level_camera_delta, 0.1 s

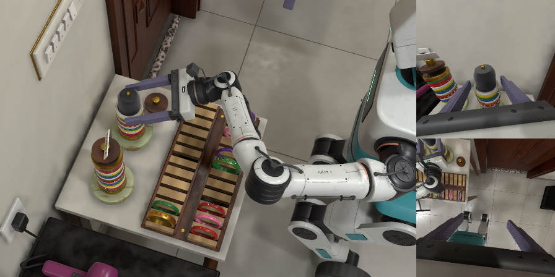R 284 1134 1013, 0 100 0, 33 0 94, 128. L -117 1371 797, -94 34 -4, -4 0 100, 87. Base. Camera 1531, 5 89 46, 100 -6 0

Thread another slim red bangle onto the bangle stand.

L509499500501498497500 B500500500
